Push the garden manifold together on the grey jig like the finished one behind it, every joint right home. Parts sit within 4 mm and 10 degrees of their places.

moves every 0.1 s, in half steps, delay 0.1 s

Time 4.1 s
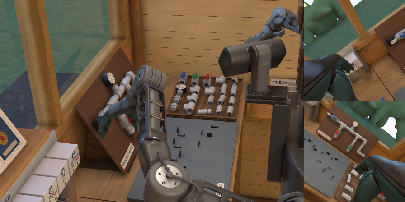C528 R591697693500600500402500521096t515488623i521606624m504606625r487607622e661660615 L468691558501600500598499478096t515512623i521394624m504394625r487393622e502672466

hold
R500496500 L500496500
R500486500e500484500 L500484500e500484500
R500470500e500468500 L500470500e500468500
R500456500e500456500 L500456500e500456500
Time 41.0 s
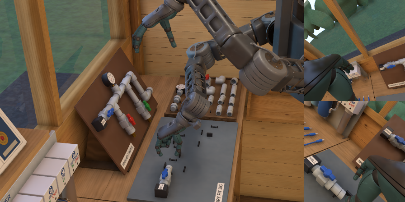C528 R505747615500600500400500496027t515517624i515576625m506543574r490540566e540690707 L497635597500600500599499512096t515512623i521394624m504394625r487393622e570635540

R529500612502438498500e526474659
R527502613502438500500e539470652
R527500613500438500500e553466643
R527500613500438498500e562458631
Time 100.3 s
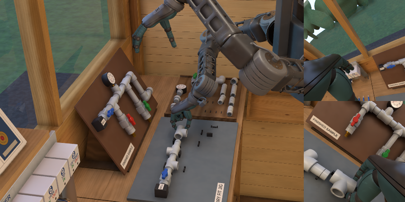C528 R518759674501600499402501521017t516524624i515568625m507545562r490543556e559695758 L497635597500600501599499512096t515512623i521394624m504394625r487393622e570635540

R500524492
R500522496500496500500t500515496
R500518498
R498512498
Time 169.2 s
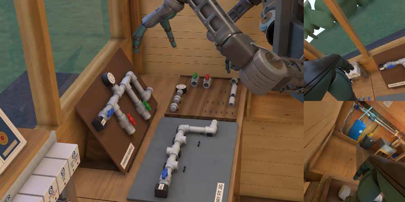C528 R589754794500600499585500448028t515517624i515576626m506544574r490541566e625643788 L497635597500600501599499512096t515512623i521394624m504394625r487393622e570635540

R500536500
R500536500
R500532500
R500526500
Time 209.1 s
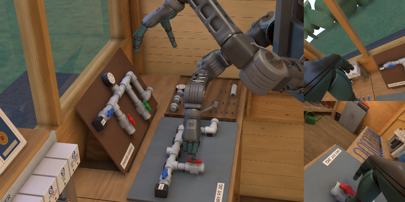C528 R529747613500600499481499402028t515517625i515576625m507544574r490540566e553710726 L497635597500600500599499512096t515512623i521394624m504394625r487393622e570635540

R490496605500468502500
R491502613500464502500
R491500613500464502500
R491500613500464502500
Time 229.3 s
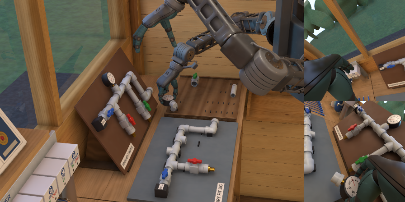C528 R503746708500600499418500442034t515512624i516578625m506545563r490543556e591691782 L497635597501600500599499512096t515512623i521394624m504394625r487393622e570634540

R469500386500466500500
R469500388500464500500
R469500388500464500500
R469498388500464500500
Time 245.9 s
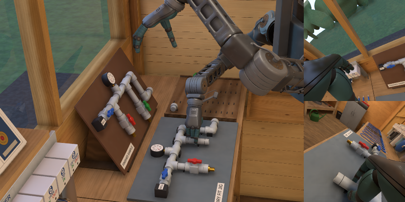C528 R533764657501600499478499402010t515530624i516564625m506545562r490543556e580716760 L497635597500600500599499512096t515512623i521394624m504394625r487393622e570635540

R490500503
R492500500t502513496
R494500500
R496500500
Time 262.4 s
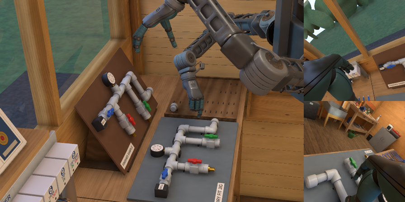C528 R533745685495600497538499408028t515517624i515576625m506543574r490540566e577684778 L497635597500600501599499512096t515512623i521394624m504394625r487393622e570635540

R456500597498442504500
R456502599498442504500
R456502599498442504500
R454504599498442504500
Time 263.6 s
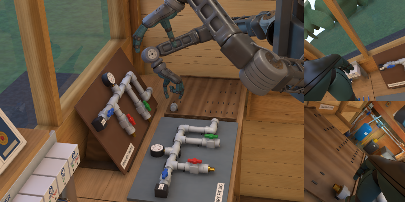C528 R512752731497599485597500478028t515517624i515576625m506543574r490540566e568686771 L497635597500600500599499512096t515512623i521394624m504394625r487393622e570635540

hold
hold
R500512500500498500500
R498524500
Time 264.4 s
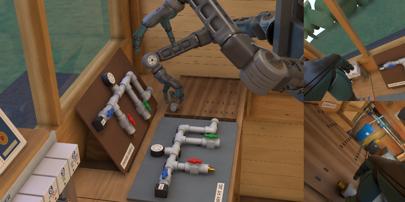C528 R512761731497599485598500479028t515517624i515576625m506543574r490540566e567689769 L497635597500600500599499512096t515512623i521394624m504394625r487393622e570635540

R500524500
R500516502
hold
hold
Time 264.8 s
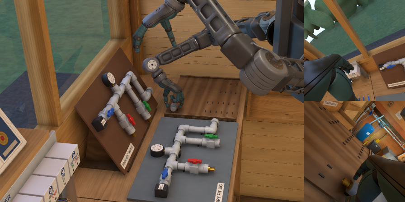C528 R512764732497599485598499479028t515517624i515576625m506543574r490540566e567690768 L497635597500600500599499512096t515512623i521394624m504394625r487393622e570635540

R500500498
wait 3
Rt500510500i500489500
Rt500504500i500496500
Rt500503500i500497500
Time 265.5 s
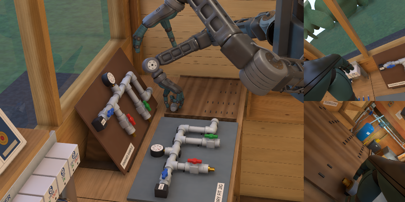C528 R512764731497599485598500479020t515522624i515571625m506543574r490540566e567690768 L497635597500600501599499512096t515512623i521394624m504394625r487393622e570635540

Rt500504500
Rt500504500
Rt500504500
Rt500503499i500495499
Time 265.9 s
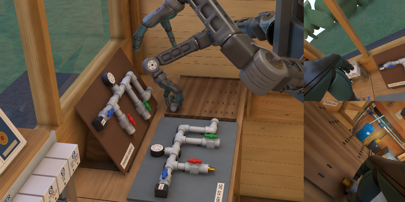C528 R512764731497599485598500479018t515525625i515572626m506543574r490540566e567690768 L497635597500600501599499512096t515512623i521394624m504394625r487393622e570635540

Rt501509498i501488498m500500497r500500498
Rt501514496i502483496r500500497
Rt501515496i502485496m500500497r500500497
R500492500t501516496i502485496m500500497r500500497
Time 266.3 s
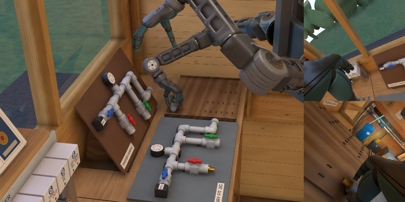C528 R512764731497599485598500479016t515526624i516569625m506543571r490540563e567690768 L497635597500600501599499512096t515512623i521394624m504394625r487393622e570635540

R500476500m500500497r500500497
R498454498m500500497r500500497
R500436496
R500428472500504500500m500500497r500501497e503474512
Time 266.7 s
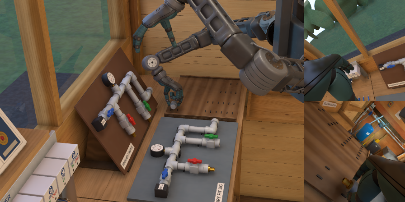C528 R512760731497599485598500479016t515526624i516569625m506543568r490540560e567689769 L497635597500600501599499512096t515512623i521394624m504394625r487393622e570635540

R504434438500510500500e496480504
R505452410500516500500t502516496m500500497r500501498e488492493
R508474393500520498500
R511490387500524498500m500501498r500501499
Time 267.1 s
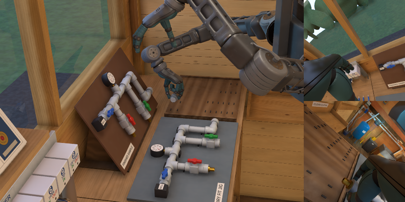C528 R512746718496599486596500472016t515526624i516569625m506544564r490541557e565686769 L497635597500600501599499512096t515512623i521394624m504394625r487393622e570635540

R515498385500528500500
R521502387498534500500
R527500388498536500500e493512488
R535500390498540500500
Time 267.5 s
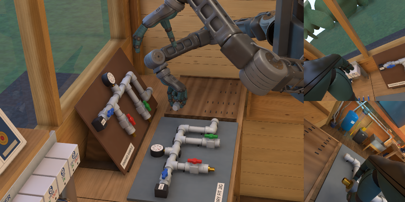C528 R515745697494599487589500455016t515526624i516569625m506544563r490542556e563689765 L497635597500600500599499512096t515512623i521394624m504394625r487393622e570635540

R544500393500544500500
R554502401498548500500
R564500406498550500500
R575500413500552500500
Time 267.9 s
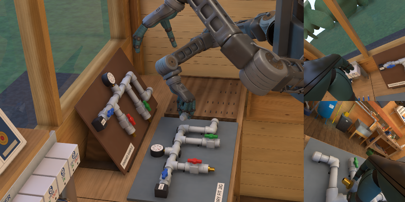C528 R526745673490599490568499427016t515526624i516569625m506544563r490542556e564692764 L497635597500600500599499512096t515512623i521394624m504394625r487393622e570635540

R583500421500556500500
R590502430498558502500
R594502438498560500500
R595506440498562500500
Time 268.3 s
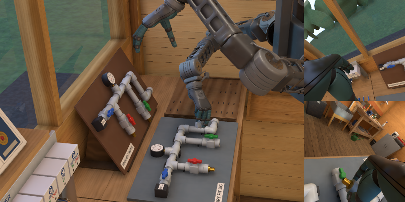C528 R541745659488599495540500408016t515526624i516569625m506544563r490542556e567694766 L497635597500600501599499512096t515512623i521394624m504394625r487393622e570635540

R593514440500564500500
R579526447498562500500
R556538461498554500500
R533544478498540500500e525552474
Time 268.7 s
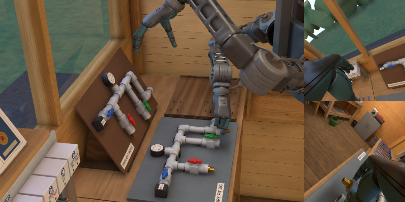C528 R561749646487599501492500400016t515526624i516569625m506544563r490542556e571708760 L497635597501600500599499512096t515512623i521394624m504394625r487393622e570635540

R513538491
R504528498500506500500
hold
hold
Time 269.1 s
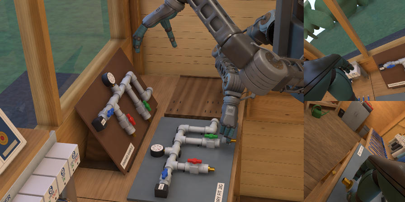C528 R564756644488599502479499402016t515526624i516569625m506544563r490542556e573712758 L497635597500600501599499512096t515512623i521394624m504394625r487393622e570635540

hold
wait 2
R498504508
R499510514
R499514520
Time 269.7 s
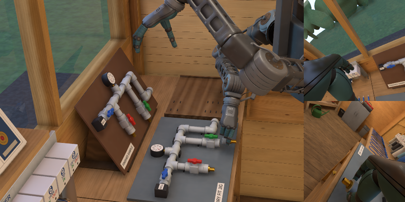C528 R564757645487599502479499402016t515526624i516569625m506544563r490542556e574711759 L497635597500600500599499512096t515512623i521394624m504394625r487393622e570635540

R497516520
R497516522500498502500
R497518518
R499518512
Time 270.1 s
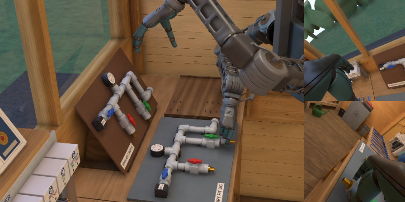C528 R563760650487599502480499402016t515526624i516569625m506544563r490542556e577709763 L497635597500600501599499512096t515512623i521394624m504394625r487393622e570635540

R498518506
R500514502
R500510502
hold
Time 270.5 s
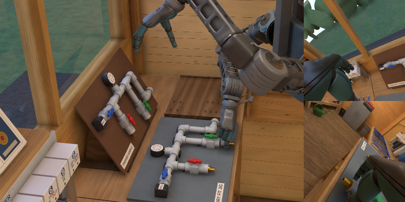C528 R563764651487599502480499402016t515526624i516569625m506544563r490542556e578710764 L497635597500600501599499512096t515512623i521394624m504394625r487393622e570635540

R500502500
hold
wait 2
R496500500
R492498502
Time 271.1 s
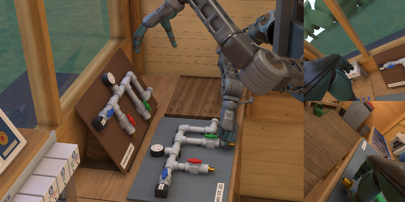C528 R563764651487599502480499402016t515526624i516569625m506544563r490542556e578710764 L497635597500600500599499512096t515512623i521394624m504394625r487393622e570635540

R488500503
R488500503
R490500503
R488500503
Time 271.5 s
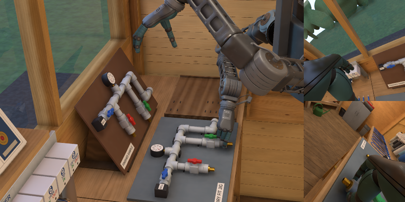C528 R561764651487599502480499402016t515526624i516569625m506544563r490542556e578709764 L497635597500600500599499512096t515512623i521394624m504394625r487393622e570635540

R490500503
R490500503
R492500502
R494500502
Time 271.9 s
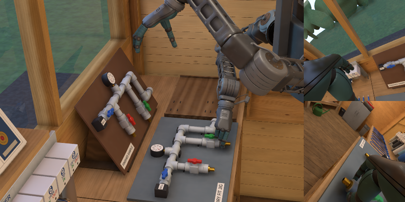C528 R559764652487599502480499402016t515526624i516569625m506544563r490542556e577708765 L497635597500600501599499512096t515512623i521394624m504394625r487393622e570635540

R496500500
hold
hold
hold
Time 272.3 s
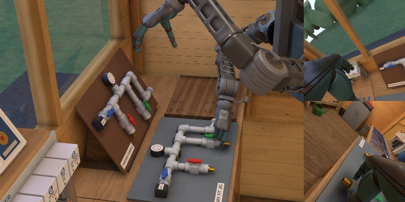C528 R558764652487599502480499402017t515525624i516569625m506544563r490542556e577708765 L497635597500600501599499512096t515512623i521394624m504394625r487393622e570635540

Rt501508498i501492498
Rt501500500i500499500
Rt500498500i500502500
Rt500496500i500504500
Rt499489500i500510500m500499503r500499502
Rt500478500i500522500m500500506r500499505
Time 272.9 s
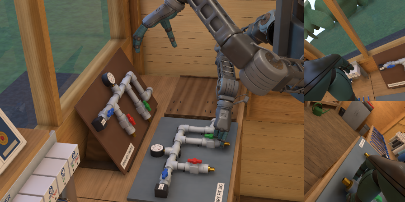C528 R558764652487599502480499402022t515522624i516573625m506544563r490542556e577708765 L497635597500600501599499512096t515512623i521394624m504394625r487393622e570635540

Rt500479500m500499507r500498506
Rm500500506r500499506
Rm500500505r500499505
Rt500499500r500500503
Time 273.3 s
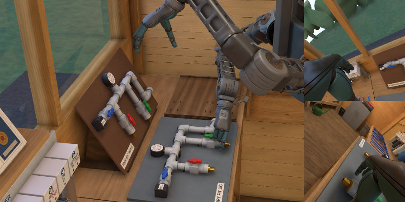C528 R558764652487599502480499402054t515499624i516594625m506544572r490540564e577708765 L497635597500600501599499512096t515512623i521394624m504394625r487393622e570635540

Rm500500502
R500498500
R500490500m500500501
R500476500
R500458500500498500500i499501500
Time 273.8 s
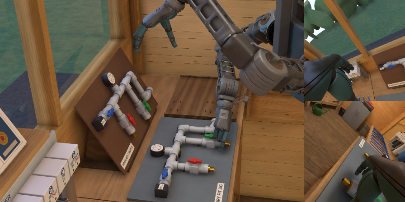C528 R558763652487599502480499402054t515499625i516594625m506544574r490540566e577708765 L497635597500600500599499512096t515512623i521394624m504394625r487393622e570635540

R500440500
R498430498500488498500
R492432496500474496500
R484438495500464496500
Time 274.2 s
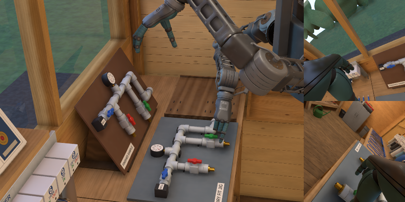C528 R559752652487599501483499401055t515499625i515595625m506544574r490540566e574704765 L497635597500600501599499512096t515512623i521394624m504394625r487393622e570635540

R475444491500462496500
R469446486502462496500
R463450482502462496500
R459454478500460496500
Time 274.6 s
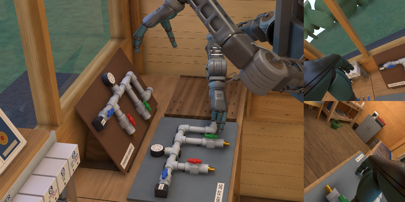C528 R553739649489599499513500401055t515499625i515595625m506544574r490540566e563695762 L497635597500600500599500512096t515512623i521394624m504394625r487393622e570635540

R457460479500460496500
R455462477500460496500
R453464477502462496500
R450468475502462498500
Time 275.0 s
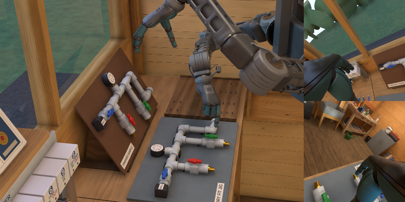C528 R544730645493600496541499409055t515499625i515595625m506544574r490540566e554692753 L497635597500600500599500512096t515512623i521394624m504394625r487393622e570635540

R448470475502460498500
R448472473502460498500
R446472473502462498500
R446474473502462498500
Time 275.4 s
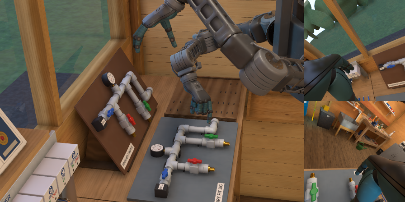C528 R534724639496600495564499423055t515499625i515595625m506544574r490540566e546690739 L497635597500600500599500512096t515512623i521394624m504394625r487393622e570635540

R448474475504460498500e465474424
R448474473504460498500e467466420
R446474473504462500500
R446476473504462500500
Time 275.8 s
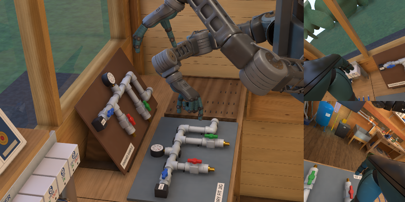C528 R523719634499600496583499445055t515499625i515595625m506544574r490540566e539684722 L497635597500600500599500512096t515512623i521394624m504394625r487393622e570635540

R446476473504462500500
R450478475504464500500e487446415
R457480479502468500500e489438422
R463482484502474500500e496446432
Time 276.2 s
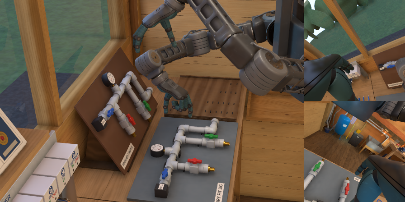C528 R514715629501600498594499466055t515499625i515595625m506544574r490540566e537678708 L497635597500600500599499512096t515512623i521394624m504394625r487393622e570635540

R473486488502482500500e501462446
R483490491502488502500
hold
hold
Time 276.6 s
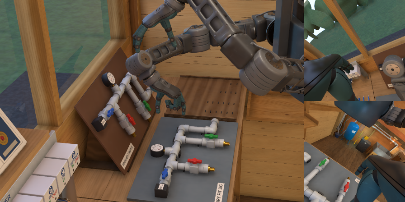C528 R508711626501600499598499480055t515499625i515595625m506544574r490540566e537669697 L497635597500600500599499512096t515512623i521394624m504394625r487393622e570635540

hold
hold
hold
hold
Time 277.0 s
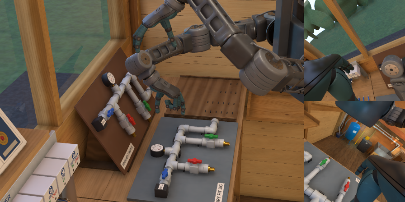C528 R508711626500600499598499481055t515499625i515595625m506544574r490540566e537669696 L497635597500600500599499512096t515512623i521394624m504394625r487393622e570635540

hold
hold
hold
hold
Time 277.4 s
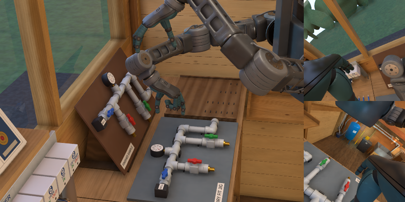C528 R508712626500600499598500481055t515499625i515595625m506544574r490540566e537669696 L497635597500600501599499512096t515512623i521394624m504394625r487393622e570635540

hold
hold
hold
hold
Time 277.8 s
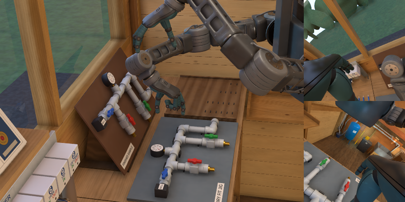C528 R508712626500600499598500481055t515499625i515595625m506544574r490540566e537669696 L497635597500600501599499512096t515512623i521394624m504394625r487393622e570635540

done
